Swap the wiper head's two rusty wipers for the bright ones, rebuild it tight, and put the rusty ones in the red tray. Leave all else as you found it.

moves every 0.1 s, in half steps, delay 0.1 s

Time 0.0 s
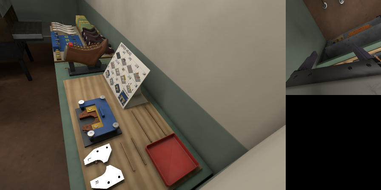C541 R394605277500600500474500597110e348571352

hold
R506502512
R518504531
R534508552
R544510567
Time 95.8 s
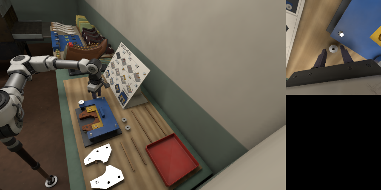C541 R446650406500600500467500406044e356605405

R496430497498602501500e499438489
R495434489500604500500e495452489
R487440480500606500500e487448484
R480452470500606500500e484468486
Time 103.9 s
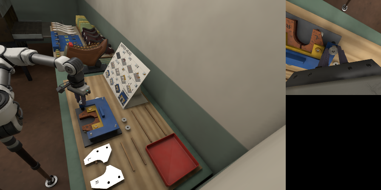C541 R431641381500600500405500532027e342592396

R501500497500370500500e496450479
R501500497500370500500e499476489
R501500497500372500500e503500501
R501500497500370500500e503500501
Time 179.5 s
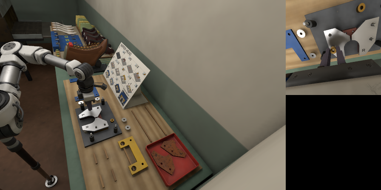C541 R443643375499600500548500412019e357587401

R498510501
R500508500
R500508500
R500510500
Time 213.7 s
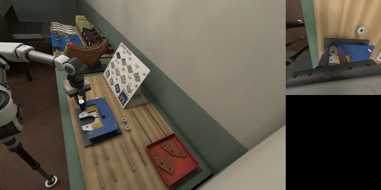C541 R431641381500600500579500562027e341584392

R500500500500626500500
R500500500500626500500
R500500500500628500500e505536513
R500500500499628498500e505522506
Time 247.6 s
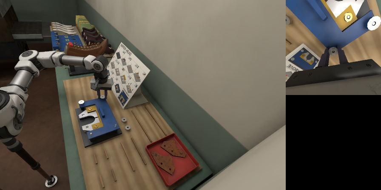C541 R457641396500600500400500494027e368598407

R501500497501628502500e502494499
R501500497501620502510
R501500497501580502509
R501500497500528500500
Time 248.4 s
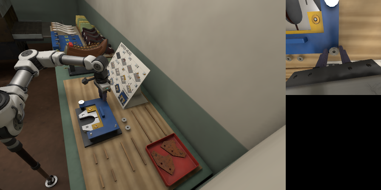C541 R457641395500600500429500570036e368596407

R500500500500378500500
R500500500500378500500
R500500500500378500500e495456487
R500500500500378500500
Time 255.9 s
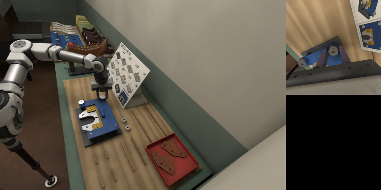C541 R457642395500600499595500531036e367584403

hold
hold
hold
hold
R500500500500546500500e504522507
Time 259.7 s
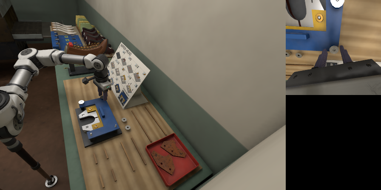C541 R458638395500600500427500568044e369596407

R550458461500422500500e551438490
R567484447500408500500e569446489
R574510442500402500500e580468495
R574524442500398500500e583494500
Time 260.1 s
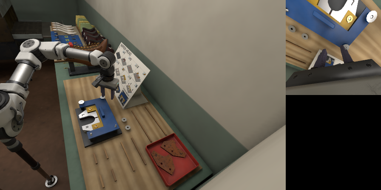C541 R469632387499600500402499518044e378582404

R572532443500398500500e584512502
R572540443500398500500e586524501
R567544447501404497500
R560546451501414497500
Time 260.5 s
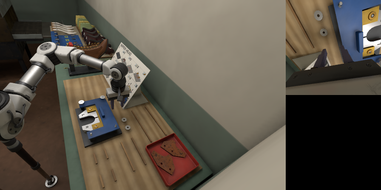C541 R483639375499600499414498449044e396583404

R548548462500428500500
R534550474500442500500
R518542486499460498500
R506522495
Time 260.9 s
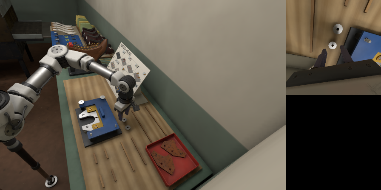C541 R492649368499600499447499415044e408584402

hold
hold
R502512499502500499500
R503524501
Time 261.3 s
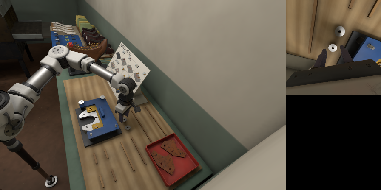C541 R493650368500600499451499413044e409585402

R501530502
R500526500
R500516500
hold
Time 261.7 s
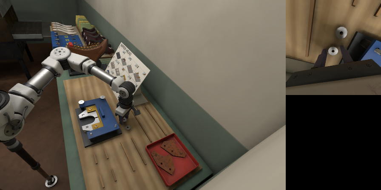C541 R493656368500600500451500413044e410587402

hold
R500498500500500500460
R500498500500500500460
R500500500500500500460
hold
R500500500500500500460
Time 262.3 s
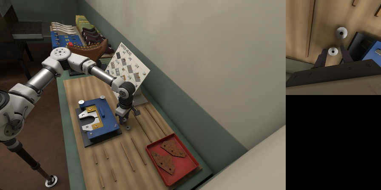C541 R493656368500600500451500413040e410587402

hold
hold
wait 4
R498478501500484500500
R496456497500466500500
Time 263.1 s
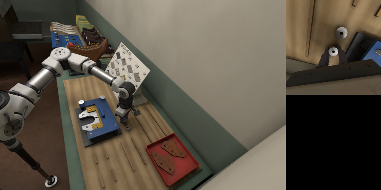C541 R493656368500600500451500413027e410587402

R490436489500444500500e486482498
R477430478500428500500e482498505
R463434463500414500500e478494505
R450444451500404500500e475492504
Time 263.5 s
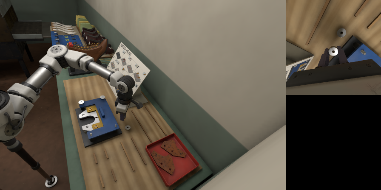C541 R491645366500600500485500401027e408584402

R441460443500398500500e474490502
R438472442500396500500e477496503
R437480438500398500500e478488500
R437486438498398501500e482492500
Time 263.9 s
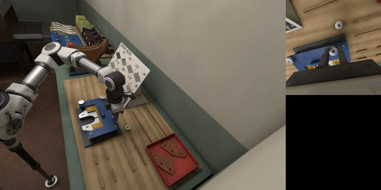C541 R479636355500600500551500414027e402582403

R435490435498400501500e488502504
R436494436498404501500e492500502
R440498441498416501500e496506505
R448504448498430501500e497496499
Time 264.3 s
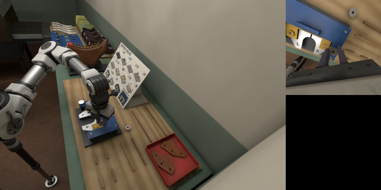C541 R466634342500600501594500467027e399581403

R462516461498446501500e495488496
R473522473500460500500e495482494
R485516488500476500500
R495506496
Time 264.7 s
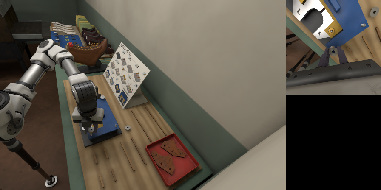C541 R457636334500600500600500508027e398579402

hold
hold
R500502500
R503504501498500501500
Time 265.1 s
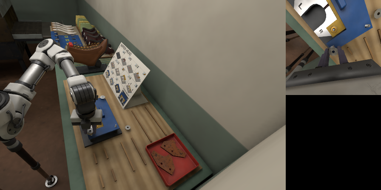C541 R457637333500600500599500512027e398578402

R503506501
R503508501
R500510500
R500510500
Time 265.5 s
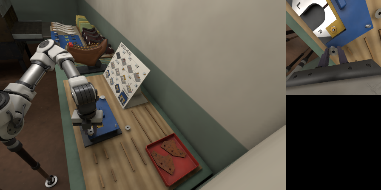C541 R457638333500600500599501512027e399579402

R500500500
hold
hold
hold
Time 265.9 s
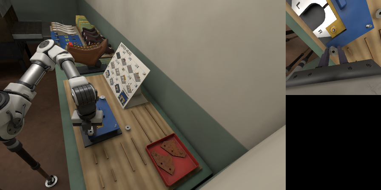C541 R457639333500600500599500512027e399579402

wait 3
R500498500
hold
R501500502
R499504503
R500508500
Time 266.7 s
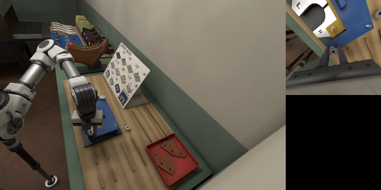C541 R457639333500600500599501512027e398579402

R500512500
R500512500
R500510500
R500508500
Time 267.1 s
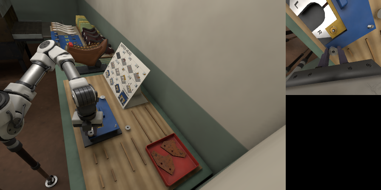C541 R457641333500600500599500512027e399580403

hold
hold
R500504500500550500500
R500504500500600500500e519552515
R500504500500626500500
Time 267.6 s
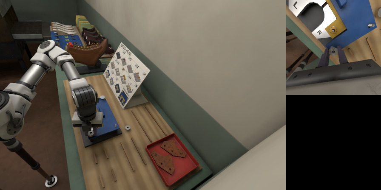C541 R457641333500600500600500501027e399581403

R500504500499628498500e523572515
R500504500499630498500
R500504500500630500500
R500504500499628498500e508528503
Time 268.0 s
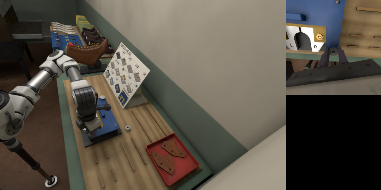C541 R457641333499600500564500423027e404594406

R500504500499628498500e495504503
R500504500500630500500e498500501
R500504500500630500500e499506503
R500504500500628500500e503508501
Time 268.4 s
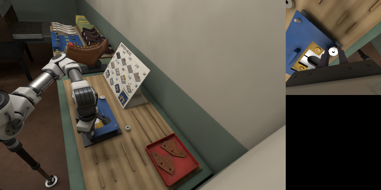C541 R457641333500600500480500402027e405597406

R500504500500628500500e498498501
R500504500499630498500e496506502
R500504500499630498500e496498500
R500504500500630500500e501508502
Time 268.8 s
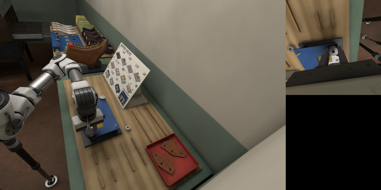C541 R457641333500600500411500455027e406598406

R501504502500628500500e498502501
R501504502500628500500e498502501
R501504502499628498500e499502498
R501504502499630498500e494498501
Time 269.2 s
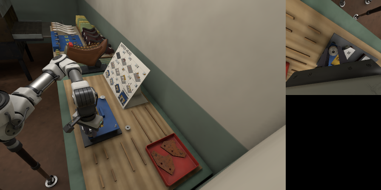C541 R457641333499600500409500541027e406598406

R501504502499630498500e498508501
R501504502499628498500e497502499
R500504500499620498510e500508500
R502504499499582498509
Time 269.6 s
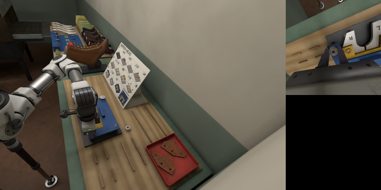C541 R457641333499600500476500597027e406598406

R502504499500530500500
R500504500500462500500
R500500500500410500500
R498500501499384498500
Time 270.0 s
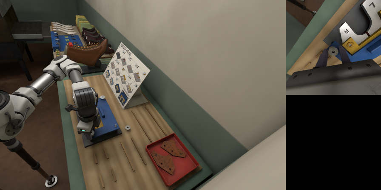C541 R457642333499600500500500600036e406598406

R501500502499380498500e473442491
R500500500500380500500
R500498500498378501500
R500500500498378501500e486472494
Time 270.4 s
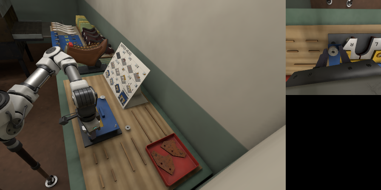C541 R457642334500600500434500575036e401586404

R501500502500378500500e497496499
R500500500500378500500e500500500
R500500500500378500500e501504502
R500500500500378500500e497494499
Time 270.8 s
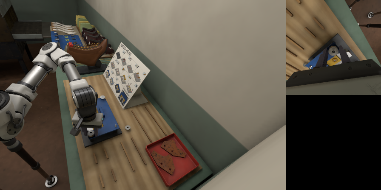C541 R457642334500600500400500499036e400582403

R500500500500380500500e500500500
R500500500500380500500e498500501
R500500500500378500500e498500501
R500500500500378500500e502500499
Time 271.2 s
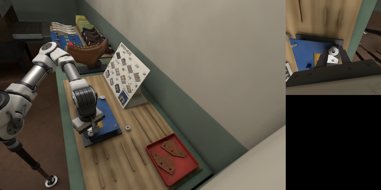C541 R457642333500600500443500418036e400582403

R500500500500378500500e502500499
R500500500500378500500e501504502
R500500500500378500500e501506502
R500500500500378500500e497496499
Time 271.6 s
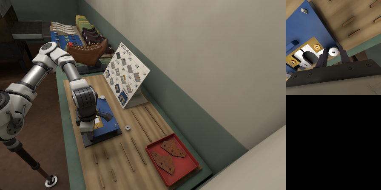C541 R457642334500600500526500403036e400582403

R500500500500378500500e500500500
R500500500500378500500e497494499
R500500500500386500464e501504502
R500500500500424500500
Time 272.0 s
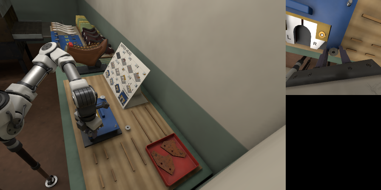C541 R457642333500600500590500456036e399582403

R500500500500468500500
R500500500500492500500
hold
hold
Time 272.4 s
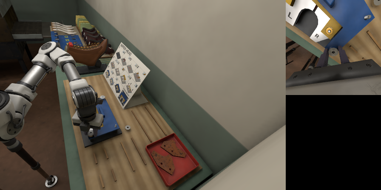C541 R457642334500600500599500489032e399582403

hold
hold
R500500500500550500500e512532510
R500500500500600500500
R500502500500626500500
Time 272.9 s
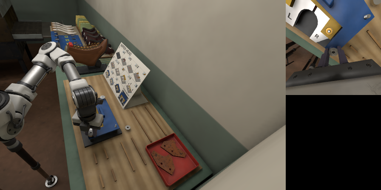C541 R457642334500600500598500479027e400584404

R499502498500628500500e524564512
R499502498500628500500
R500502500500628500500e512534505
R500502500500626500500e506522504
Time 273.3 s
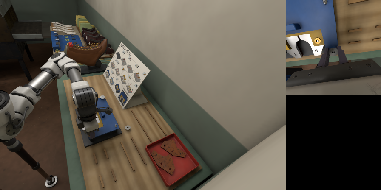C541 R457642334500600500545500411027e405596406

R500502500500626500500e500500500
R500502500500628500500e501506502
R498502501499628498500e496496497
R498502501500628500500e496500502
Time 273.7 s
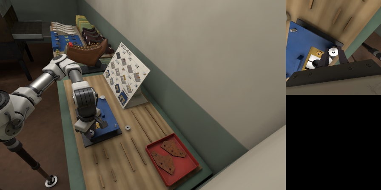C541 R457642333500600500458500409027e406598406

R498502501500628500500e496498502
R500502500500628500500e499504503
R501502502499626498500e496506502
R501502502499626498500e494498501
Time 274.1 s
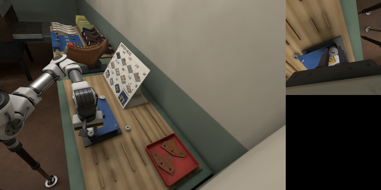C541 R457642333499600500403499476027e406598406

R501502502499628498500e498506501
R501502502499628498500e497500499
R501502502499628498500e500508500
R501502502499628498500e496498500
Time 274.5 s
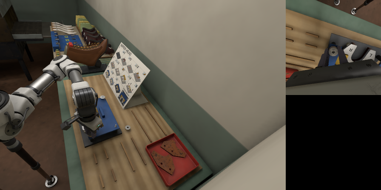C541 R457642333499600500421500561027e406599406

R501502502499628498500e497500499
R503502501499626498500e496496500
R503502501499618498510
R503502501499580498509
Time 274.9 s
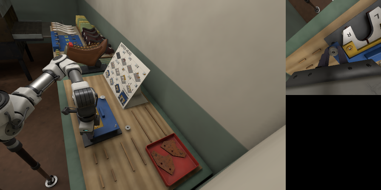C541 R457642333499600500498500600027e406598406

R502502499499528498500
R502502499499460498500
R500500500500410500500e481456498
R500498500498384501500
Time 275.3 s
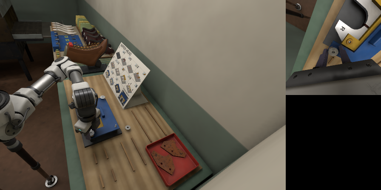C541 R457642333500600500522500598036e406600406

R500498500498378501500
R500500500500378500500e477440490
R501500502500378500500
R500500500500380500500e481454489
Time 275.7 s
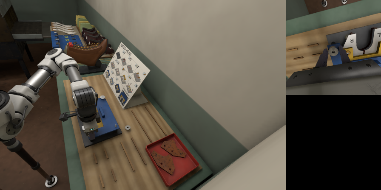C541 R457642333500600500443500582036e402588405

R500500500500380500500e491478496
R500500500500378500500e499502503
R500500500500378500500e501504502
R500500500500378500500e500500500
